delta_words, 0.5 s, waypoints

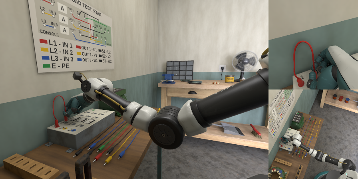R -317 208 564, -60 72 -36, -54 -3 84, 0, tips 18 34 106, 19 52 108, 6 43 74, -10 41 66, -21 39 60. Base. Camera 306, 0 17 99, 100 2 0

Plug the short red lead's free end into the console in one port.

R right 1 down 16 near 1 tipaway 0 open 1t502521488i504482487m500500498r500500497l501500497 B500499500
